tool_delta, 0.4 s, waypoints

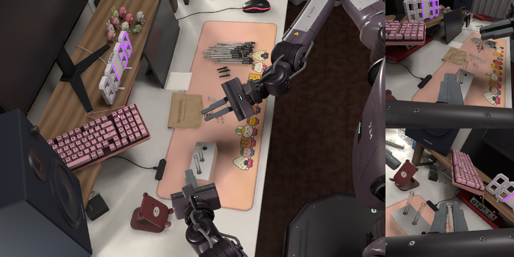R -75 869 632, -92 33 -21, -36 -53 77, 10. L -129 902 465, -21 34 92, 97 0 22, 0. Base. Camera 1837, -11 82 56, 99 13 0

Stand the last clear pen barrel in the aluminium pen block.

R499494518489531557499 L500500500 B500500500
